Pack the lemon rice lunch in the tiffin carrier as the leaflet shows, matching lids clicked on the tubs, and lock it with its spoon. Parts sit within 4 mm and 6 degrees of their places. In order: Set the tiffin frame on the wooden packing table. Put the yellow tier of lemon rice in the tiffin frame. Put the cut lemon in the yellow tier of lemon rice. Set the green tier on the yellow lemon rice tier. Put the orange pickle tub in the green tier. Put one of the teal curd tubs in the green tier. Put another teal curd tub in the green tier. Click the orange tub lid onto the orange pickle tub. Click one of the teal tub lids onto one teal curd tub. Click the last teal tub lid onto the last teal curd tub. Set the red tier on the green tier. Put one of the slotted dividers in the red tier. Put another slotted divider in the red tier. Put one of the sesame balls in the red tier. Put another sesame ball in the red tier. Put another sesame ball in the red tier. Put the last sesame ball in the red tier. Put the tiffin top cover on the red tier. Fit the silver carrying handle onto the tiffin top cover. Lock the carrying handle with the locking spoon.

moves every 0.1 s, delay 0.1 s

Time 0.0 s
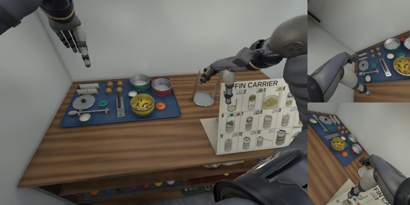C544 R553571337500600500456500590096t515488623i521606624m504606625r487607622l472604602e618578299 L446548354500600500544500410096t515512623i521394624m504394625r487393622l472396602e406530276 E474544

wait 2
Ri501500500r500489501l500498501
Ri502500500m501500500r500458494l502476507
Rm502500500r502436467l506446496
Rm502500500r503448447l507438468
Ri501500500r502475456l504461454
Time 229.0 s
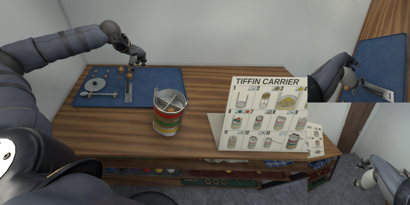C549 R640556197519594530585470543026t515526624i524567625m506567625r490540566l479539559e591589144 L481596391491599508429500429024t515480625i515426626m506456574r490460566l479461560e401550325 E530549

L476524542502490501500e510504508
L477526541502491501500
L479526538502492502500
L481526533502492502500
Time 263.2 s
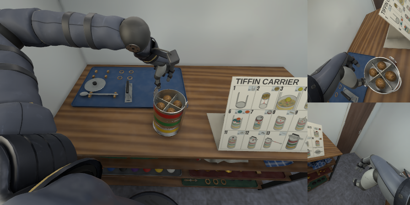C549 R640556197519594530585470543026t515526624i524567625m506567625r490540566l479539559e591590144 L511580347500600500433500426024t515480624i515426626m506457574r490460566l479461559e413530330 E530549

L483498534500486500500e493501496
L478505538500483500500e492506497
L474510537500482500500e491509497
L472513534500481500500e491510497
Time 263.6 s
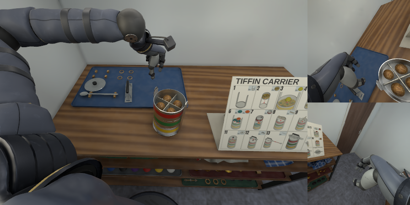C549 R640556197519594530585470543026t515526624i524567625m506567625r490540566l479539559e591589144 L503580362500600500450500414024t515480624i515426626m506457574r490460566l479461559e410531329 E530549

L470514531500481500500e491509496
L469515529500481500500e491509496
L467516527501481500500e490509495
L466517524501482500500
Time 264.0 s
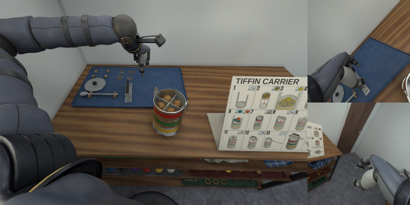C549 R640555197519594530585470543026t515526624i524567625m506567625r490540566l479539559e591589144 L488587376500600500479500402024t515480624i515426626m506457574r490460566l479461559e405536327 E530549

L465517522500482500500
L464518520500481501500
L463518518500481501500
L462518516500481500500
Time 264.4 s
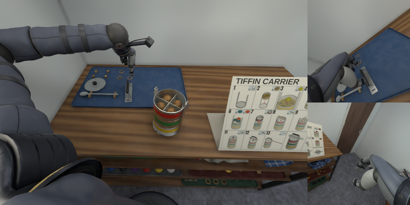C549 R640555197519594530585470543026t515526624i524567625m506567625r490540566l479539559e591589144 L475594384500600500504500400024t515480624i515426626m506457574r490460566l479461559e402540325 E530549

L461517515501481500500e491507493
L460518514501482500500e493506494
L460517513500482501500
L459518512500481501500
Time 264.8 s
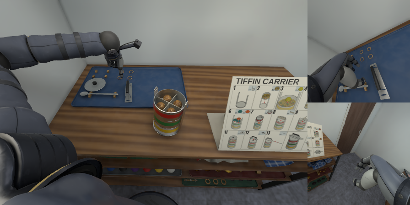C549 R640555197519594530585470543026t515526624i524567625m506567625r490540566l479539559e591589144 L458602391501600500531500405024t515480624i515426626m506457574r490460566l479461559e398543322 E530549

L459518511500481500500
L458518510500482500500
L458518510500482500500
L458518510500481501500
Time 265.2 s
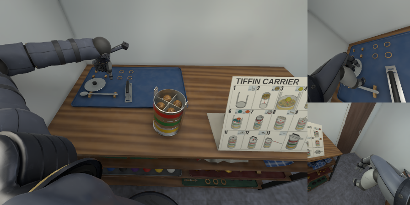C549 R640555197519594530585470543026t515526624i524567625m506567625r490540566l479539559e591589144 L437611396501600500559499419024t515480624i515426626m506457574r490460566l479461559e395548319 E530549

L458517510500481501500
L459516511500482500500
L463515511500483500500
L468512511500485501500
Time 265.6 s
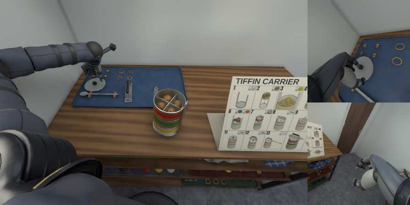C549 R640555197519594530585470543026t515526624i524567625m506567625r490540566l479539559e591589144 L422617400501600500576499435024t515480624i515426626m506457574r490460566l479461559e395549319 E530549

L477509510501488501500
L485506508501492500500
L492503504500496500500
hold
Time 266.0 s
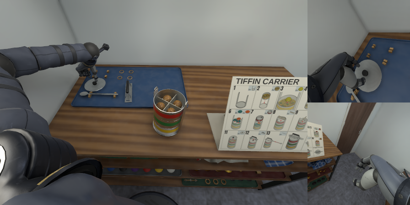C549 R640555197519594530585470543026t515526624i524567625m506567625r490540566l479539559e591589143 L412621404500600500586500448024t515480624i515426626m506457574r490460566l479461559e397550322 E530549

hold
hold
hold
L500506500t500497499i500504499
L500512500t500494499i500508499m500500498r500499498l500500498
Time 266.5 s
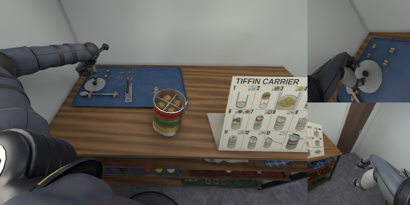C549 R640555197519594530585470543026t515526624i524567625m506567625r490540566l479539559e591589144 L412622404500600500586500448023t515480624i515426626m506457574r490460566l479461559e397550322 E530549

L500516500t500498500i500503500m500499500r500499500l500501500
L500516500t500496500i500505500m500500498r500500498l500500499
L500514500t500502500i500498500m500500502r500500501l500500501
L500510500t500501500m500500501
